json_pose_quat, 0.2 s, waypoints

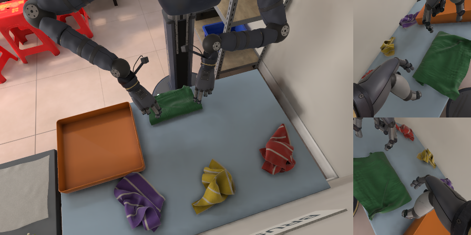R 371 -272 75, -1 0 -100, 86 52 0, 75, tips 15 2 125, 23 92 125, 6 92 125, -10 40 66, -22 39 59. L 357 -46 76, -6 0 -100, -88 48 5, 66, tips 15 -6 124, 23 -87 125, 6 -88 125, -10 -41 66, -21 -39 59. Base. Camera 829 -262 847, -44 10 -89, 28 96 -3
{"right": {"position": [0.371, -0.272, 0.075], "rotation": [0.003, -0.492, -0.871, 0.000], "gripper": 0.075, "thumb": [0.015, 0.002, 0.125], "index": [0.023, 0.092, 0.125], "middle": [0.006, 0.092, 0.125], "ring": [-0.010, 0.040, 0.066], "little": [-0.022, 0.039, 0.059]}, "left": {"position": [0.357, -0.046, 0.076], "rotation": [0.027, 0.509, -0.860, -0.016], "gripper": 0.066, "thumb": [0.015, -0.006, 0.124], "index": [0.023, -0.087, 0.125], "middle": [0.006, -0.088, 0.125], "ring": [-0.010, -0.041, 0.066], "little": [-0.021, -0.039, 0.059]}, "base": [0.000, 0.000, 0.000]}

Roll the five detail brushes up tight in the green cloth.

{"right": {"position": [0.381, -0.274, 0.078], "rotation": [-0.001, -0.541, -0.841, -0.002], "index": [0.023, 0.091, 0.125], "little": [-0.021, 0.040, 0.058]}, "left": {"position": [0.368, -0.043, 0.078], "rotation": [0.022, 0.557, -0.830, -0.015], "index": [0.023, -0.088, 0.125], "little": [-0.022, -0.039, 0.060]}}
